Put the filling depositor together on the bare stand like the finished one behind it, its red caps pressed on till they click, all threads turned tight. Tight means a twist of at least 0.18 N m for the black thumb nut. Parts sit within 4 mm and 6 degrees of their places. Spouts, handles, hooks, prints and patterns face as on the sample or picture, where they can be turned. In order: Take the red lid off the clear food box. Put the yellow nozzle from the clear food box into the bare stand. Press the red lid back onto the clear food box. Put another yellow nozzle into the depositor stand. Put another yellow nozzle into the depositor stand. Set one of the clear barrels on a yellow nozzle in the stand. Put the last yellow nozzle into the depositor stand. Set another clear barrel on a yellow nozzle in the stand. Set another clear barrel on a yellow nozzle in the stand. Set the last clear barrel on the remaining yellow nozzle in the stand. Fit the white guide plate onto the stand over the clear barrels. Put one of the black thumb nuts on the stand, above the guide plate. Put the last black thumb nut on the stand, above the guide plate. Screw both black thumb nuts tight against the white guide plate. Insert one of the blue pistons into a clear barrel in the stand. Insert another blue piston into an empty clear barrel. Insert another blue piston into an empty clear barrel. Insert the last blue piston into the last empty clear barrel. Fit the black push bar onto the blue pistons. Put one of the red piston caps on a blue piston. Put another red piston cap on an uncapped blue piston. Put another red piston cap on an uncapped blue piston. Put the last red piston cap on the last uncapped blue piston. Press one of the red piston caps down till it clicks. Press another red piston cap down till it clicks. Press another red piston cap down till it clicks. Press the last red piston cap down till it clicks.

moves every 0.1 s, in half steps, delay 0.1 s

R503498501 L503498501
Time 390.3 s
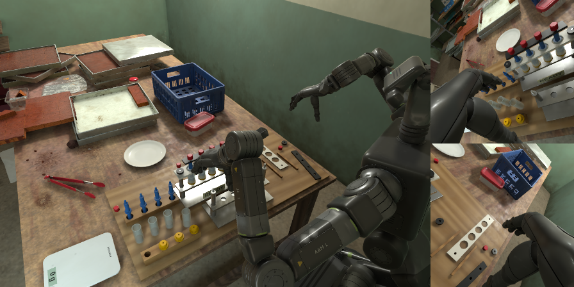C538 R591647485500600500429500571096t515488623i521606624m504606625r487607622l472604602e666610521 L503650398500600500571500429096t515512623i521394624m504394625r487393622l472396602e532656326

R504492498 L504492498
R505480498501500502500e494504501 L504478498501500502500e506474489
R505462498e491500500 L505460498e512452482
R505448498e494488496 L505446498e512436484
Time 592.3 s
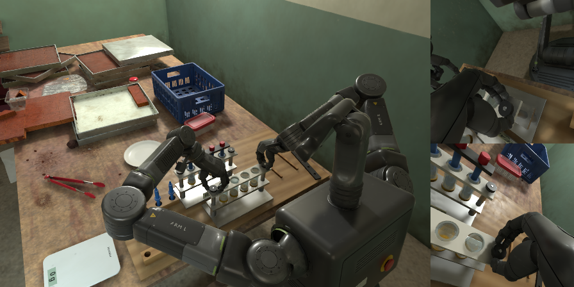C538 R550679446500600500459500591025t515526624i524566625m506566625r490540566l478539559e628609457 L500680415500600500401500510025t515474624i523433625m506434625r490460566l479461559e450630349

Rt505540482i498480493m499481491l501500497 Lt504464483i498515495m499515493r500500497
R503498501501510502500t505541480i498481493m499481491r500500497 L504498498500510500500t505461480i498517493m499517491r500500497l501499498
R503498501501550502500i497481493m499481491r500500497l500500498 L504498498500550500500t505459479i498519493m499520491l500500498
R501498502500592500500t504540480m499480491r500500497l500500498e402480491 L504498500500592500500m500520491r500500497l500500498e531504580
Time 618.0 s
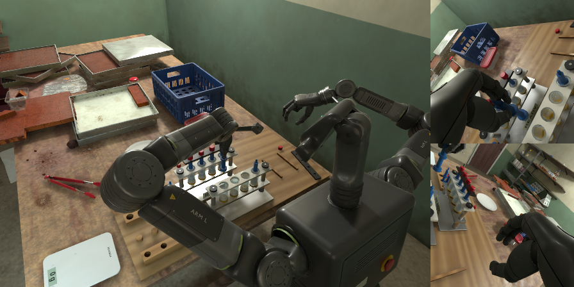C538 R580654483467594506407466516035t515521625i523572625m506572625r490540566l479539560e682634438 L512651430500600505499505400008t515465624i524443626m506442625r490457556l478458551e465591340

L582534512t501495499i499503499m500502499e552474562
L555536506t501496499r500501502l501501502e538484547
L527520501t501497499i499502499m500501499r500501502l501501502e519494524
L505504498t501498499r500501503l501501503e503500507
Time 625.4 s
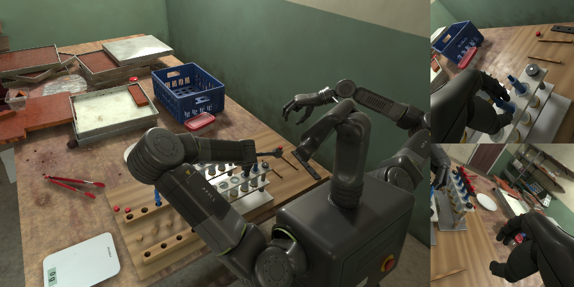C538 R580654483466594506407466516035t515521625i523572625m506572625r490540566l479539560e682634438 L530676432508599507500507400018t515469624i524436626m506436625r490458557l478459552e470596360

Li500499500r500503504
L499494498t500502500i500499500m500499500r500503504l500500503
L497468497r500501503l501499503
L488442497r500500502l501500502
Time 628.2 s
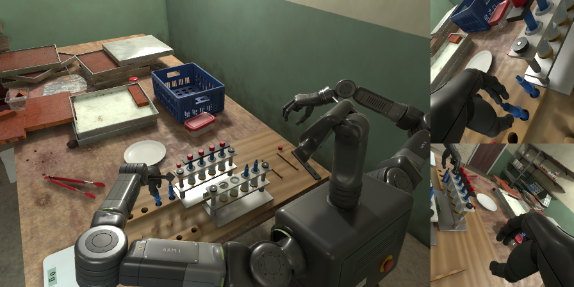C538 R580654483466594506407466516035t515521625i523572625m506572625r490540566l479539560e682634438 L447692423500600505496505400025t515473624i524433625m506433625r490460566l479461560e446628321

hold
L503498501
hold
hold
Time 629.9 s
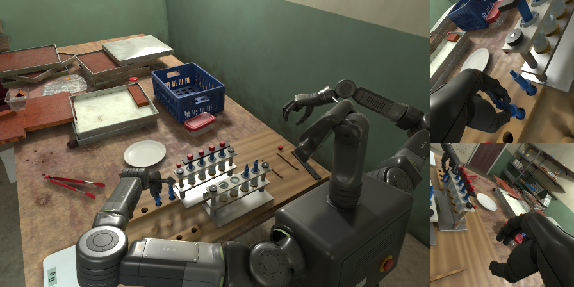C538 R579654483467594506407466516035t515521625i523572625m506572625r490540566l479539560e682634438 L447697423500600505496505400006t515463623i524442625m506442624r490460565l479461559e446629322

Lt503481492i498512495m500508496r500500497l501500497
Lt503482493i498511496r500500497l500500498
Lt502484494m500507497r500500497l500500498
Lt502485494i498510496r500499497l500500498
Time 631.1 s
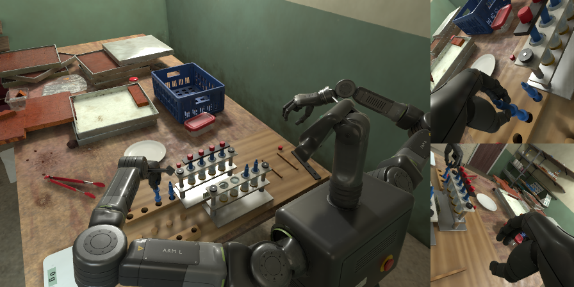C538 R579653483466594506407466516035t515521625i523572625m506572625r490540566l479539560e682634437 L448682423500600505496505400007t515464624i524442625m506442624r490458556l478458551e447625319

L560404502500498500500
L575418502e513454505
L589430502t502486495i498509497m500506497r500499500
L597444501t502484494i498510496m500507497
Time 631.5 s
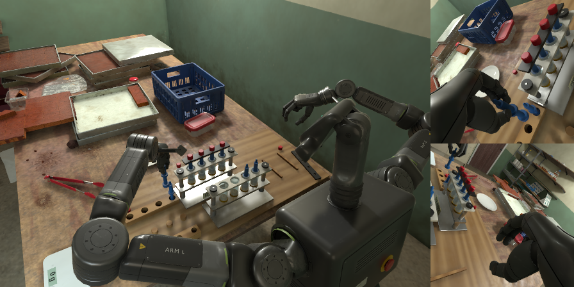C538 R579654483467594506407466517035t515521625i523572625m506572625r490540566l479539560e682634438 L459664424500600505497505400007t515464623i524442625m506442624r490458556l478458551e449618319

L602454503t503482494i498511496m500508497
L606464503500498500500t503481493i498512495m500508496e519454529
L609472504t503479491i497513495m500509495e524448535
L611480504e528448538
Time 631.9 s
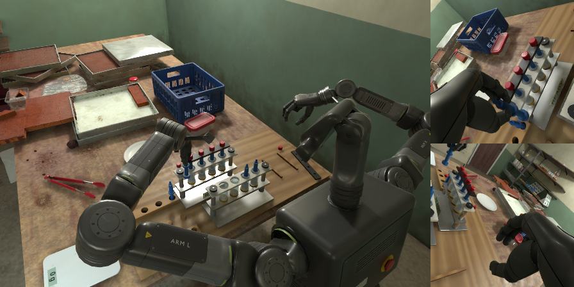C538 R580654483467594506407466516035t515521625i523572625m506572625r490540566l479539560e682634438 L479655425500600505498505400006t515463623i524442625m506443624r490457556l478458551e452609324

L613488503t503481492m500509496e531450545
L610498502499498498500t503484494i497511496m500508497e533452551
L613502503t502486495i498510496m500507497e540450557
L604514502t502489497i498509497m500505498
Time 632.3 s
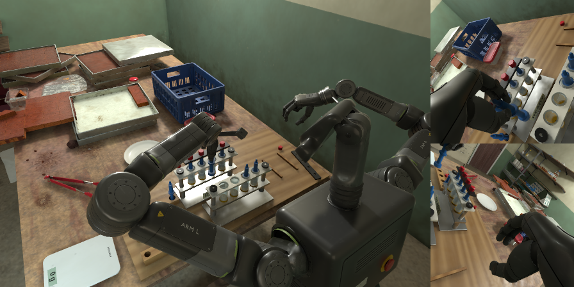C538 R580654483467594506407466516035t515521625i523572625m506572625r490540566l479539560e682634438 L504652426500600505499505400006t515463623i523442625m506443624r490457556l478458551e460596335

L588528501
L559528500t502489497i498508498
L530518498t502489497i499507498m499504499
Lt502491497i499506498m499503499
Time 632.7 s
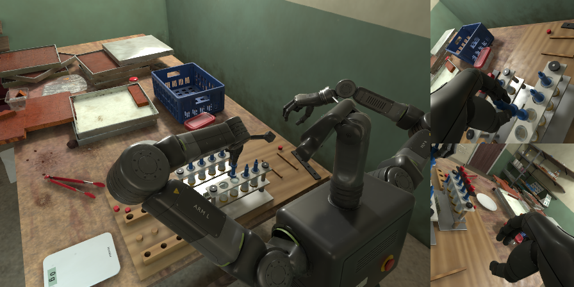C538 R580654483466594506407466517035t515521625i523572625m506572625r490540566l479539560e682634438 L519657427500600504499504400007t515465624i523442625m506443624r490457556l478458551e465592343

L498498496502498499500t501492498i499505498m500502499
Lt501494498i499504498
Lt501495498m500501499
hold
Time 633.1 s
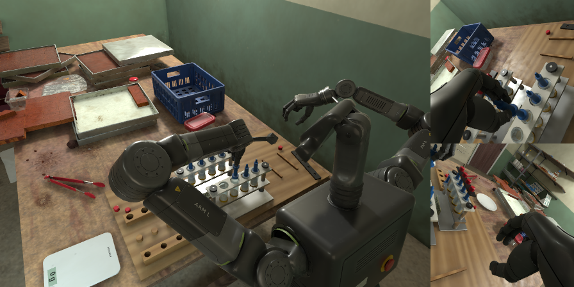C538 R580654483467594506407466516035t515521625i523572625m506572625r490540566l479539560e682634438 L520658426500600505500505400008t515465624i524442625m506442625r490457556l478458551e466592344

L499504498t502493498i499505499m500502499
L498510496501500497500t502488496i498507497m500504498
L498512496t502485495i498509497m500506497
L497510497
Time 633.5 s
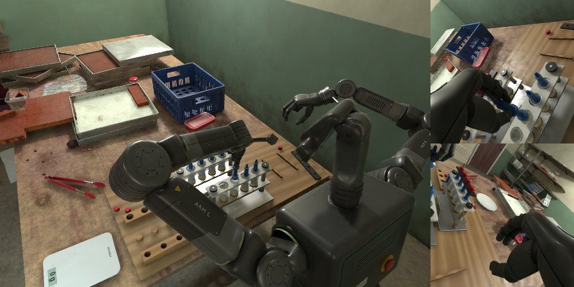C538 R580654483466594506407466517035t515521625i523572625m506572625r490540566l479539560e682634438 L520659426501600505500505400007t515465624i524442625m506442624r490457556l478458551e465592344

L499508498
L499508498
hold
Li498509497
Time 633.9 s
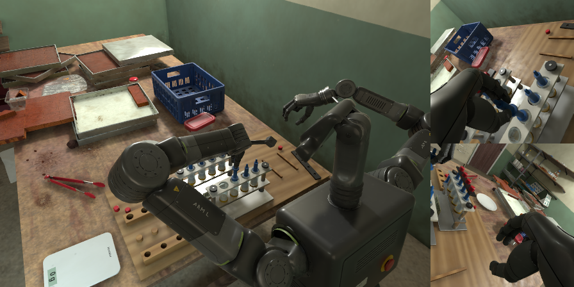C538 R580654483466594506407466516035t515521625i523572625m506572625r490540566l479539560e682634438 L520661427501600506500506400007t515464624i524442625m506443624r490457556l478458551e465593345

Lt502485495
Lt502483494i498511496m500507497
Lt503481493m500508497
L501504497t503482493
L500512496t502483494m500507497e504498505
L500526496t502484494i497510496
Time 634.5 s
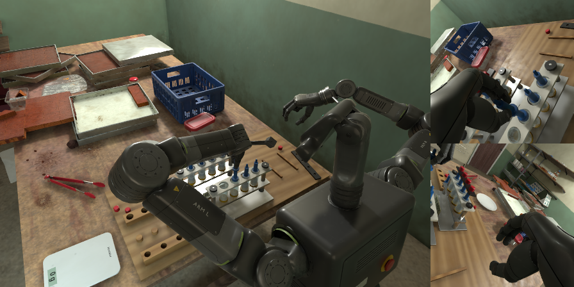C538 R580654483466594506407466517035t515521625i523572625m506572625r490540566l479539560e682634438 L520661427502600506500506400006t516464624i524443625m506443624r490457556l478458551e465594345

L500540496t502486495m499506497
L500550496t502487495i498509496
L498552496i498508497m500505498
L498550496t503484495i498509497m500506498
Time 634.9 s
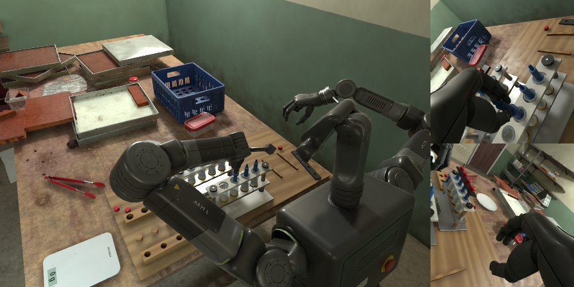C538 R580654483466594506407466516035t515521625i523572625m506572625r490540566l479539560e682634438 L520668426502600506500506400006t515464623i524443625m506443624r490457556l478458551e464595347

L498542496t503480493i498511496m500508497
L500536496t503479492i498512495m500508496e499512518
L500532496t503480492
L500528496t503483493m500508496
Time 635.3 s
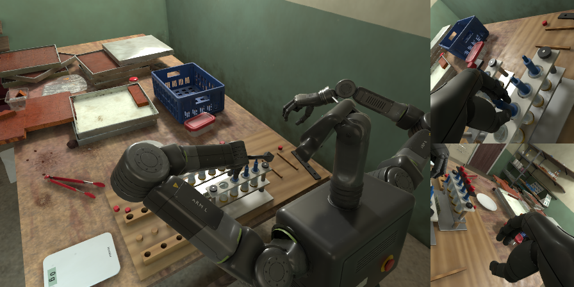C538 R580654483467594506407466516035t515521625i523572625m506572625r490540566l479539560e682634438 L520675426501600506500506400006t515464623i524443625m506443624r490457556l478458551e463598350

Lt502483494i497510496m499507497
hold
Lt503480493i497512496m500508497
Lt504479492i498512495m500509496
L498512496
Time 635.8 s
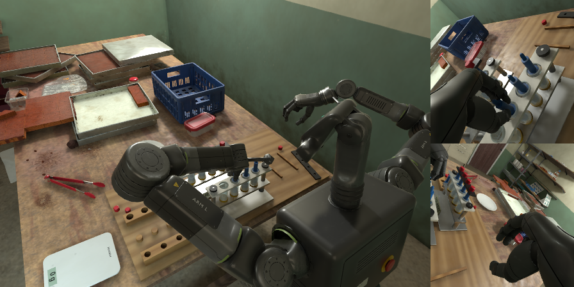C538 R580654483466594506407466517035t515521625i523572625m506572625r490540566l479539560e682634438 L520676426501600506500506400006t515463623i524443625m506443624r490457556l478458551e463599351

L498506496t503481492i498512495
L498500496498500501500t503486495i498509497m500506498
L498498496t501495498i499503499m500502499
Lt500501500i500499500m500499500
Lt500501500i500499500
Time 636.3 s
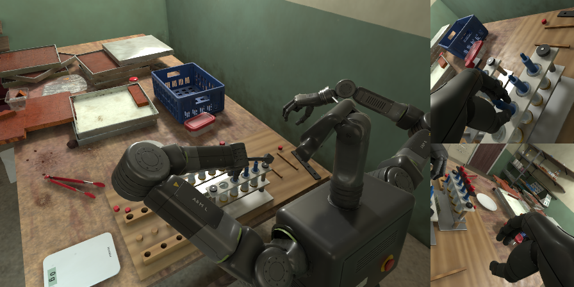C538 R580654483467594506407466517035t515521625i523572625m506572625r490540566l479539560e682634438 L520676426501600505500505400008t515465623i524442625m505442624r490457556l478458551e463599351

Lt500501500i500498500m500498500
L499500498t500502500i500498500m500498500
Lt500505500i500495500m500495500r500501501l500501501
Lt500505501i499494500m501493501r500502504l500500503
Lt500504501m501495501l500501504
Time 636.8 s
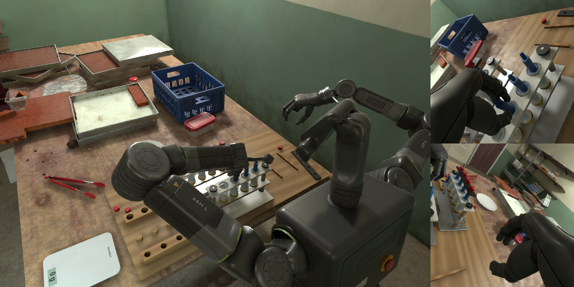C538 R580654483466594506407466516035t515521625i523572625m506572625r490540566l479539560e682634438 L520676426501600505500505400016t515468623i524438625m506438624r490458557l478459552e463599351

Lt500503501i500498500r500501507l501503504
L499492498t500502500i500499500l501502504
L493466499500498500500m500499500r500500504l501501504
L480438500500496500500r500500502
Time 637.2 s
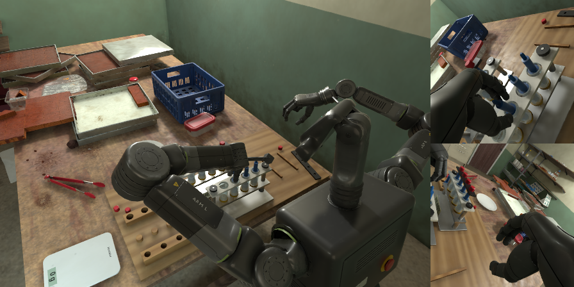C538 R580654483466594506407466516035t515521625i523572625m506572625r490540566l479539560e682634438 L520676426501600505500505400023t515472624i524434625m506434625r490459564l479461557e463599351

L448430501500488500500e496478447
L414440503500480500500r500500501e489490439
L393458506500474500500e474516446
L385470507500470500500e465536456
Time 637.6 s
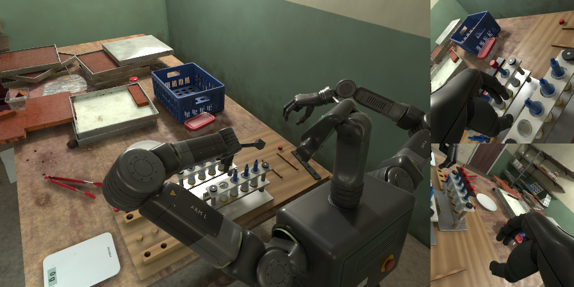C538 R580654483466594506407466516035t515521625i523572625m506572625r490540566l479539560e682634438 L508663427500600505510505401024t515473624i523434625m506433625r490459566l479461559e462595342

L383484508500470500500e472534466
L381494509501470502500
L383508508499472503500
L387520506499472503500
